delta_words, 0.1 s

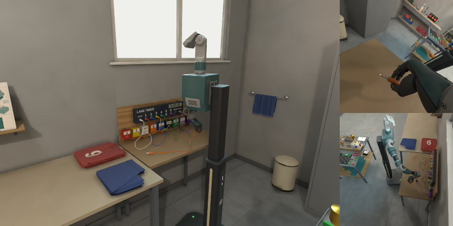R 272 686 1841, 6 99 9, 74 2 -67, 10, tips 15 33 124, 24 57 126, 6 58 125, -10 40 59, -21 40 54. Base. Camera 1556, 0 26 96, 100 0 0

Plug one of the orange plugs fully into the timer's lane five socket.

R left 9 up 42 tipaway 2 ccw 9 close 10t502518493i498490497m500492497r500501498l500500499 B500500500
